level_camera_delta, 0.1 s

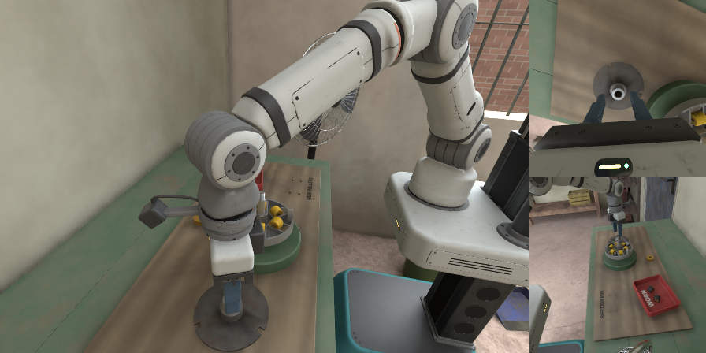R -39 341 260, -1 100 -1, -22 0 98, 46. Camera 413, 2 50 87, 100 -3 0

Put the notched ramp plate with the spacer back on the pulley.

R500517502
